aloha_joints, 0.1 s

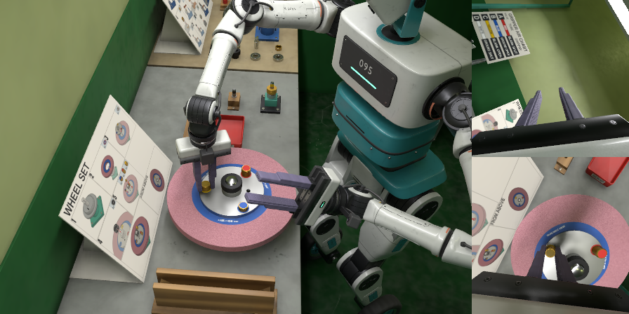R joints 107 7 -125 64 -59 70 147, 560 -67 123, 0 -1 -100, -98 18 0, 24. L joints 49 61 -76 127 -64 -58 17, 549 183 362, 87 -23 43, -45 -4 89, 45. Torso joints 374. Base. Camera 881 729 1102, -32 -62 -71, -89 46 1
[0.861, 1.063, -1.324, 2.208, -1.109, -1.013, 0.294, 0.35, 1.860, 0.116, -2.182, 1.119, -1.036, 1.218, 2.562, 0.18, 0.374, 0.000, 0.000, 0.000]

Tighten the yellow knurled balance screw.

[0.861, 1.063, -1.324, 2.209, -1.109, -1.013, 0.295, 0.35, 1.850, 0.123, -2.157, 1.125, -1.062, 1.228, 2.384, 0.30, 0.374, 0.000, 0.000, 0.000]
